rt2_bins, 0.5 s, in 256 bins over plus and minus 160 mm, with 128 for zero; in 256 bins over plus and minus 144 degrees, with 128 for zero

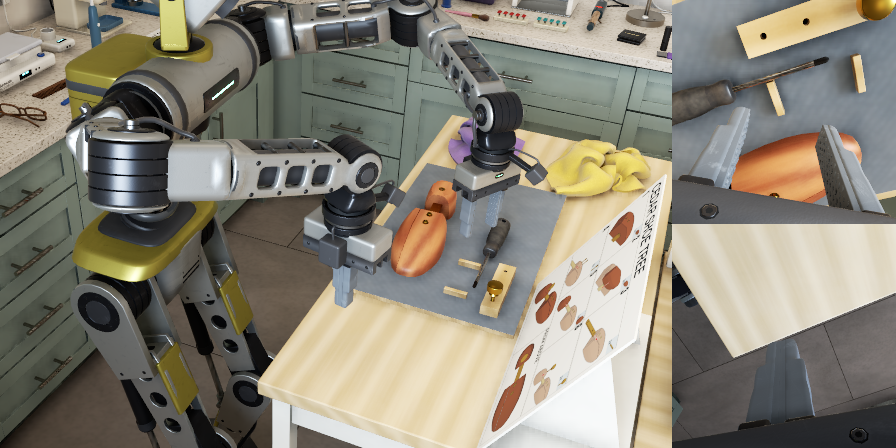R 400 -208 160, 0 0 -100, 97 -23 0, 0. L 522 132 109, -1 0 -100, -54 -84 1, 50. Base. Camera 684 -1082 876, -27 79 -55, 94 35 4

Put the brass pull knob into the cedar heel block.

0 128 128 128 128 128 128 255 167 61 118 128 128 152 138 128 128 128
